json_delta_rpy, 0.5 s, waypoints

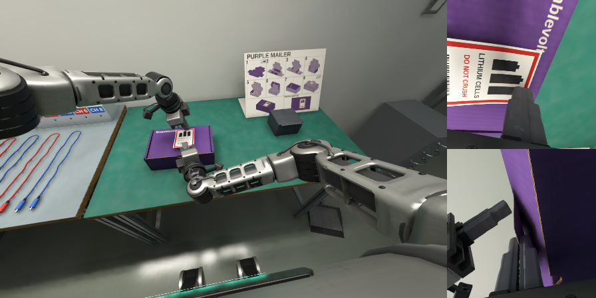R 502 70 97, 96 23 -17, -18 1 -98, 0. L 597 66 107, 21 -19 -96, 98 1 21, 0. Base. Head -9 50. Camera 116 -12 518, 64 -10 -77, -15 -99 0

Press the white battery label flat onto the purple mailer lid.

{"right": {"position": {"x": 0.0, "y": 0.0, "z": 0.1}}, "left": {"position": {"x": -0.7, "y": 0.5, "z": -15.5}, "rotation": {"roll": 0.0, "pitch": -0.4, "yaw": 0.0}}, "base": {"forward": 0.1, "left": 0.0, "turn_left": 0.0}}
